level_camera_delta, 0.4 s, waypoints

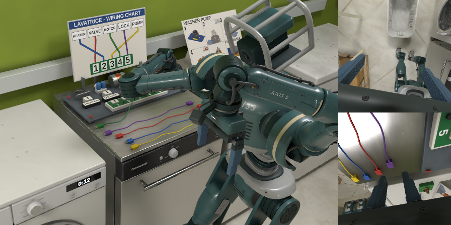R 121 970 1800, 38 87 31, -63 0 78, 30. L 155 604 806, 0 100 0, -49 0 87, 110. Base. Camera 1081, 4 53 85, 100 -8 0

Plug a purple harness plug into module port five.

R521559498533501459500 L500500500 B500500500
